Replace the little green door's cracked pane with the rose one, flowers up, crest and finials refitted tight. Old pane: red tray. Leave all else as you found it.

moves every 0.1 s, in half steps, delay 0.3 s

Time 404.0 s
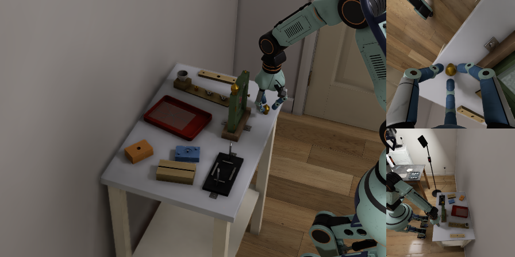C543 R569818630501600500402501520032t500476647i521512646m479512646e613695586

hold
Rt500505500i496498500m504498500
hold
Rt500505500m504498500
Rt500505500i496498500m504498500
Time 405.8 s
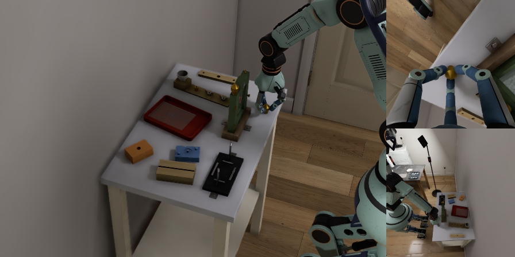C543 R569818630501600500402501520019t500483646i515509646m484509646e613695586

R497434500500440500500m510494495
R497434500500424500500t500508497i490495495
R496434498500414500500t500509496i489494494m511493494
R493434498499410498500
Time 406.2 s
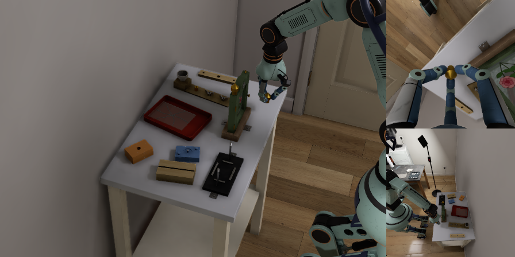C543 R568805630500600500400500500019t500483646i515509646m484509646e618691582

R492434499499410498500
R489434499500410500500
R487436498500412500500
R483436496500410500500
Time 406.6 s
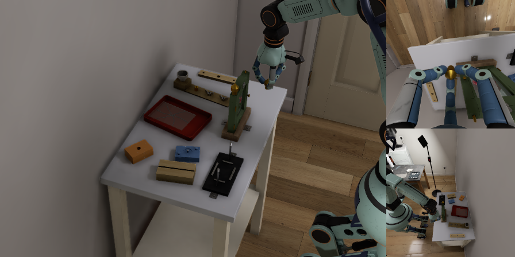C543 R567791630501600500421501439019t500483646i515509646m484509646e623688578

R479438497500410500500
R473442497500410500500
R465448496500410500500
R454462495500410500500
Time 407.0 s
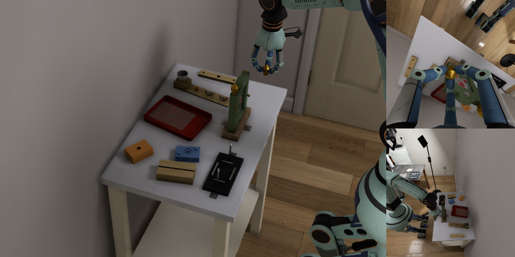C543 R564776629500600500476501403019t500483646i515509646m484509646e625686575

R448480495500414500500
R452506494500430500500
R461524494500446500500
R476528497498470501500
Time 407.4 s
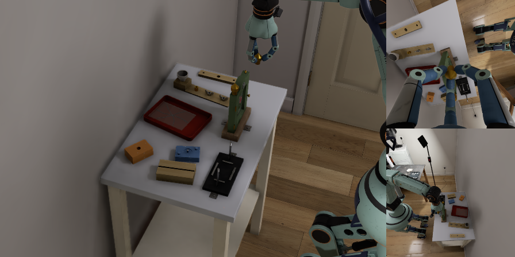C543 R555766628500600501543500410019t500483646i515509646m484509646e623687575

R492522499498488501500
R500512500
hold
hold
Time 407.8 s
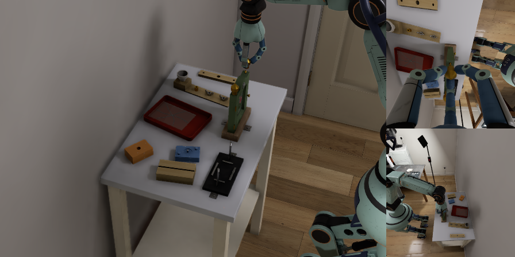C543 R548771627501600500571500429019t500483646i515509646m484509646e618690578

hold
R500504500
R498508501
R498508501
R498508501
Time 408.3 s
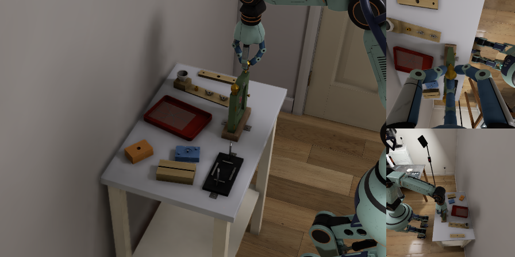C543 R548772627500600500571500430019t500483646i515509646m484509646e617690578

R500508500
R500508500m512494494
R500508500
R500508500
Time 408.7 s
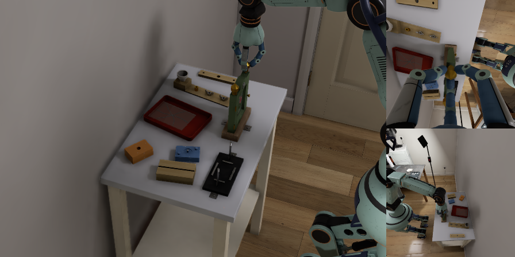C543 R548774628500600500571500430019t500483646i515509646m484509646e617691579

hold
hold
R500502500502530499500
R500502500502562499500t500507497i491495496m509495495
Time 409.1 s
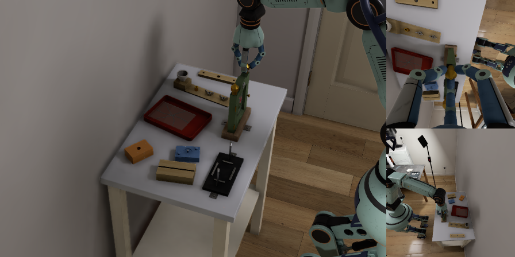C543 R548775628500600500571500430019t500484646i515509646m484509646e616691579

R500502500500586500500t500506497i492496496m508495496
R500502500500602500500t500506498i492497497
R500502500500610500500t500505498m507496497
R500502500500610500500i493497497m506496497
